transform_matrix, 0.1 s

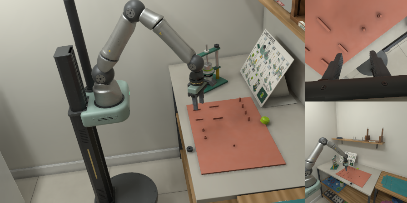R 492 -185 144, 0 0 -100, -60 -80 0, 52. Base. Camera 310 -1575 1086, -2 84 -54, 99 -6 -13
matrix: 0.803 -0.596 0.002 0.492 -0.596 -0.803 0.000 -0.185 0.002 -0.001 -1.000 0.144; gripper: 0.052
base: 0.000 0.000 0.000

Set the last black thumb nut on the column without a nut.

matrix: 0.880 -0.476 0.003 0.465 -0.476 -0.880 -0.004 -0.241 0.004 0.003 -1.000 0.119
